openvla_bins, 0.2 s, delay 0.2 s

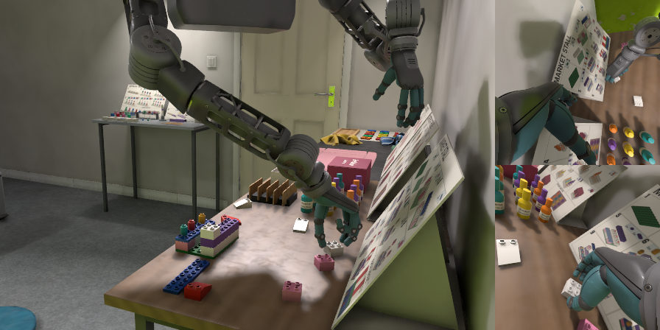R 192 166 898, -1 98 22, 94 -6 33, 40, tips 15 19 124, 23 74 125, 6 74 125, -10 40 66. L 346 -138 993, -17 77 62, -30 -64 71, 96, tips 15 12 123, 21 -106 124, 4 -106 125, -13 -107 122. Base. Camera 390, 2 -97 -22

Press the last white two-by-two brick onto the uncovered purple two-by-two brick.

129 129 128 128 128 128 34 129 124 128 129 133 128 129 132 128 128 128 128 128 128 128 128 128 128 255 128 128 128 128 128 128 128 128 128 128 128 128 128 128 128
